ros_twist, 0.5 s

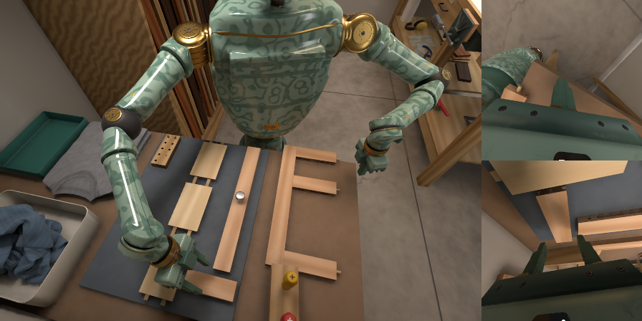R 639 -258 893, 22 45 -86, -95 29 -10, 58. L 338 293 844, 1 4 -100, 100 5 1, 0. Base. Camera 785 -146 1569, -60 2 -80, 8 100 -3

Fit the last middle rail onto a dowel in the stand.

right_twist: {linear: {x: 0.006, y: -0.002, z: -0.029}, angular: {x: 0.16, y: 0.11, z: -0.03}}
right_gripper: {position: 0.058}
left_twist: {linear: {x: 0.000, y: 0.000, z: 0.000}, angular: {x: 0.00, y: 0.00, z: 0.00}}
left_gripper: {position: 0.000}
cmd_vel: {linear: {x: 0.000, y: 0.000}, angular: {z: 0.000}}
